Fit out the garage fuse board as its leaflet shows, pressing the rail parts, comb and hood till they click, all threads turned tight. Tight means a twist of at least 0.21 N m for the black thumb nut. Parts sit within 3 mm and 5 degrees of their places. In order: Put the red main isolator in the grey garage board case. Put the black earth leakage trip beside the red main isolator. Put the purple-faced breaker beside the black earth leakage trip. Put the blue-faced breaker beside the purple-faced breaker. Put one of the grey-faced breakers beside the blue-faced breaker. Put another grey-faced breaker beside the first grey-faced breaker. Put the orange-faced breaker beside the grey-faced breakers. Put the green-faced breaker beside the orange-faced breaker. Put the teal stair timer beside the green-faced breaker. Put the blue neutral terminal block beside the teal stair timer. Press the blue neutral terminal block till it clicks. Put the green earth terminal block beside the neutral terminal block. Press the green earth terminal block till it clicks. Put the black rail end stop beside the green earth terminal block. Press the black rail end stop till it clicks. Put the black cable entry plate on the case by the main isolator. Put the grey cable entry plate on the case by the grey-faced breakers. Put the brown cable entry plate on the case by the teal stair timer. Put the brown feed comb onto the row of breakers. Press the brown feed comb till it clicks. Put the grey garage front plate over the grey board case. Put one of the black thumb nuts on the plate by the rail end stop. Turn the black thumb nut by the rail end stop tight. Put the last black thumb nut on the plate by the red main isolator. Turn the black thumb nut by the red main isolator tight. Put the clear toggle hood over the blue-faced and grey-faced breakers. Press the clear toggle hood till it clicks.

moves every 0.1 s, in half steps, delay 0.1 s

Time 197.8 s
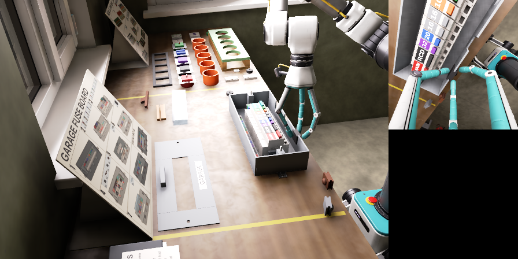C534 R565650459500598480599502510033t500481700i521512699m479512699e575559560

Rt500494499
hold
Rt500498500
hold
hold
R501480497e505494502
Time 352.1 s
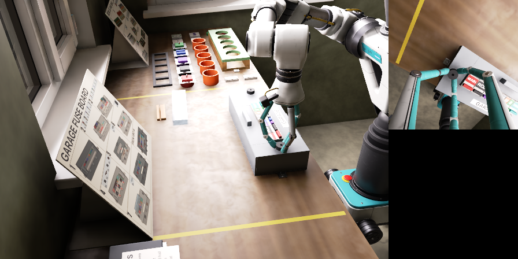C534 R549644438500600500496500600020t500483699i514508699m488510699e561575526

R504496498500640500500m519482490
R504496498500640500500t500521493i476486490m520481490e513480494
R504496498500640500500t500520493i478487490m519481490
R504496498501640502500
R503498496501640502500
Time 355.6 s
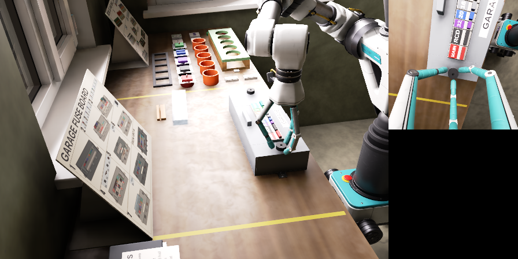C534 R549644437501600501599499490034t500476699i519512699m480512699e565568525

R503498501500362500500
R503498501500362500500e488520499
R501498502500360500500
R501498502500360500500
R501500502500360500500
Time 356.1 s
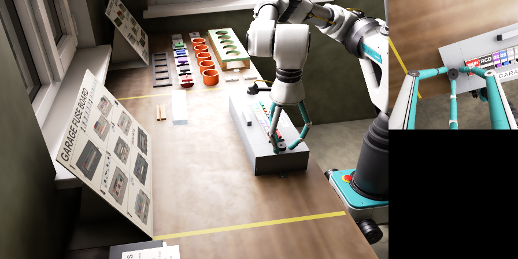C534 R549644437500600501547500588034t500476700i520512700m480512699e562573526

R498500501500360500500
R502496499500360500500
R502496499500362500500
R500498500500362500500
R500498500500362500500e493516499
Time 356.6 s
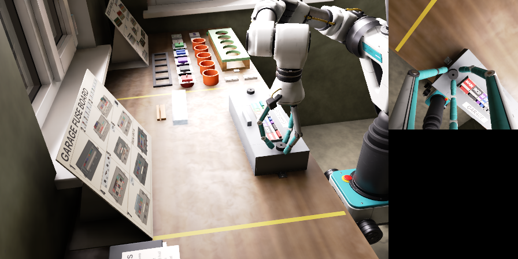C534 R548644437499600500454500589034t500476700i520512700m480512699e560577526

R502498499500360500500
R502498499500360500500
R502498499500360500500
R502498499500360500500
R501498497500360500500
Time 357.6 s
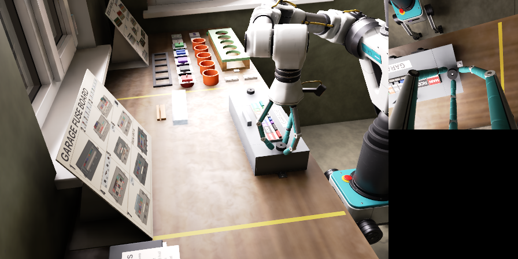C534 R548644437500600500447500415034t500476700i520512700m480512699e558584525

hold
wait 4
R503500501
hold
hold
hold
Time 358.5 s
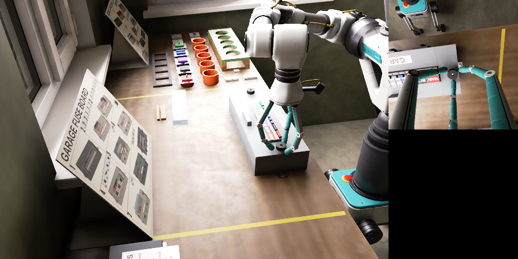C534 R548644437500600500449500414034t500476700i520512700m480512699e557584525

R502498499500504500500t500504500i497498500m501499501
R502498499500508500500t500506500i495497500m503498501
R502498499500522500500t500506500m504497500e504492498
R503498501500538500500t500501500i495497500m505497500
R503498501501572502500t500503499i498499499m502499499
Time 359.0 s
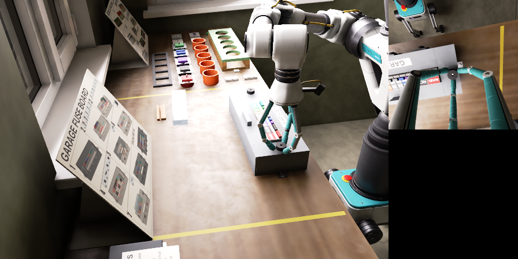C534 R548644437501600500439500421025t500480700i516509700m484510700e558583525

R500498500500604500500t500511496i488494495m511494496
R501498502500624500500t500518494i480489492m519488492
R501498502500632500500t500521493i476487490m522485490
R503498501500634500500t500520493
R503498501500634500500m520484490
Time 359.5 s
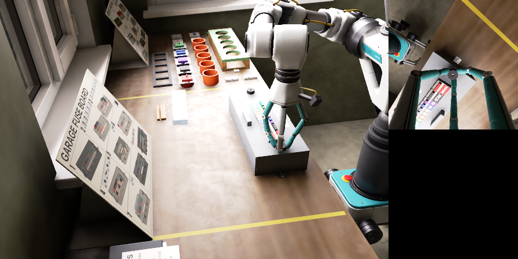C534 R548645437500600500401500488020t500483699i514508699m487510699e558581526

R503496501500634500500
R503496501501634502500
R503498501501634502500
R504498500501634502500m519483490e509484500
R504496500500634500500
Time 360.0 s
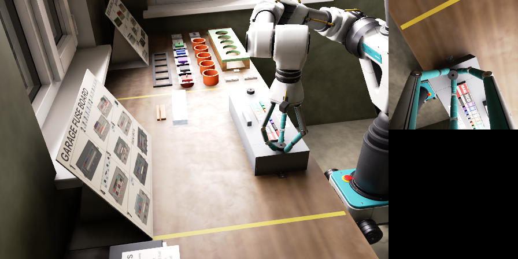C534 R548645437499600500439499579020t500483699i514508699m487510699e559578526

R504496500500634500500
R504498500500634500500
R504496500498634501500t500520493i476485490m521482490
R504496500499634503500
R504496498500634500500t500522492i474484488m522480488e510484493
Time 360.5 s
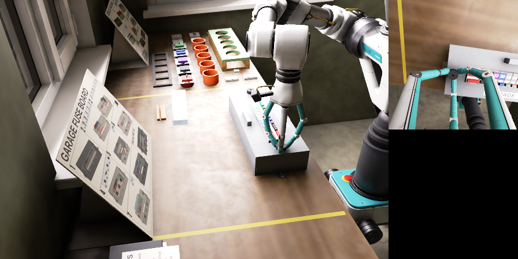C534 R548645438500600500537500593020t500483699i514508699m487509699e561574526

R504498498500634500500i474485488
R504498498500636500500
R503496496500634500500t500524491i471483486m525478487
R503498496500632500500
R503498496500620500500i472482486
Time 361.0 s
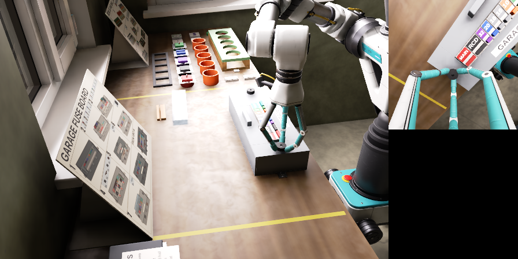C534 R549645437500600501599500516020t500483699i513508699m487509699e564570525

R503496496500602500500t500527489i469481484m528477484e513482496
R501496497500580500500
R501496497500558500500
R502496499500534500500
R502496499
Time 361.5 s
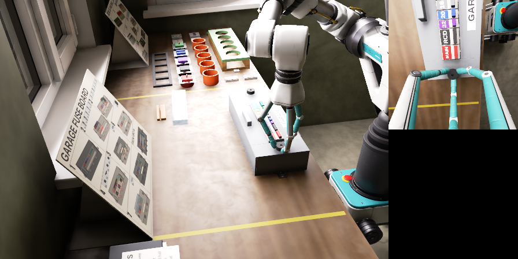C534 R549645437501600501587500451020t500482699i514508699m487509698e566566525

Rm527476485
hold
hold
R502496499501526502500t500538482i456474473m540469474
R501496497501548502500t500541481i453472470m543467471
R501496497500544500500t500542480i452471469m544466470
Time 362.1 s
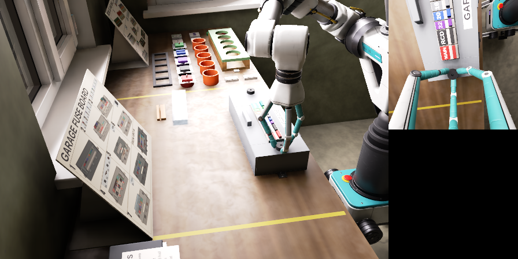C534 R549645437500600501581500441019t500483698i513508698m487509698e567565524

Rt500543479i450470467m545465468
R502496499
hold
hold
R502496499501526502500
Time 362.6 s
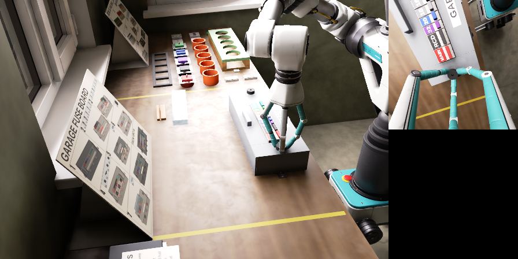C534 R549645437501600501571500430019t500483698i513508698m488509698e567565524

R502496499501546502500
R502496499501544502500
Rm544464468
hold
hold
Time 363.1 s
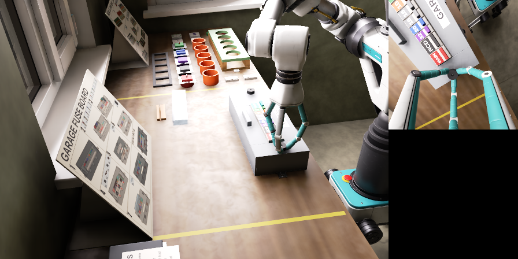C534 R549645437500600501554501416019t500483698i513507698m488509698e568564524

hold
hold
Ri451471467m543463468
R502494499
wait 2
R502494499498526501500t500544479i450471467m544462467
R500494500498548501500
R500494500500544500500
hold
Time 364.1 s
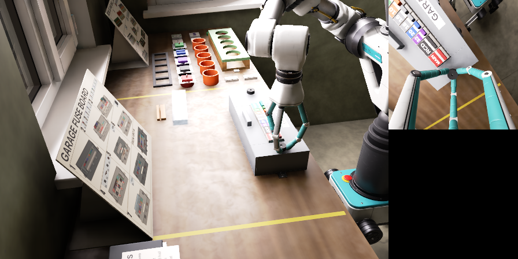C534 R549645437500600500539500408019t500483698i514507698m488509698e569563524

R502494499t500543479m542461468
Ri450473468
hold
R502494499500504500500
R502494499498518501500
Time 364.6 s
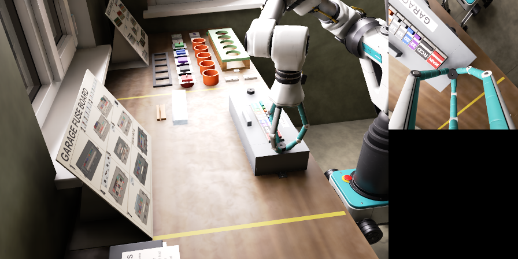C534 R549645437501600501534500406019t500482698i514507698m488509698e569563524

R502494499498532501500
R501494502500530500500t500545479i449473467m541460468
hold
hold
R503494501
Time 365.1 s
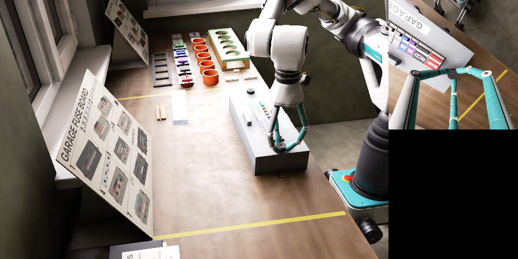C534 R548645437501600500519500402019t500482699i514506698m489509698e570562524

Rt501544479i449474468m540459468
R503494501500504500500
R503494501500520500500
R503494501501534502500
R503494501501530502500
Rt501544479i449475468m539458468
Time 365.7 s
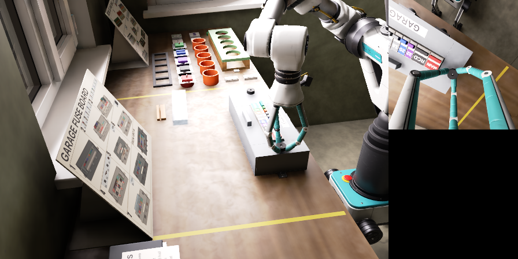C534 R548645437501600500510500400019t500482698i514506698m489509698e570562523

hold
hold
hold
Rt501545479i448476468m539457467
hold
R504492503
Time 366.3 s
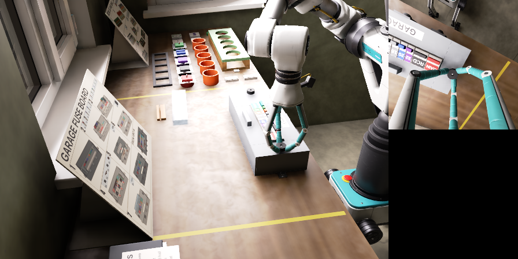C534 R548645437500600501503501400019t500482699i514506698m488508698e570561523

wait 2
Rt501534486i460481479m535468477
Rt500512496i486493495m511488495
Rt500499500i501500500m499500500
Rt500499500i501501500
R503494501t500498500i501501500m498500500
Rt500498500
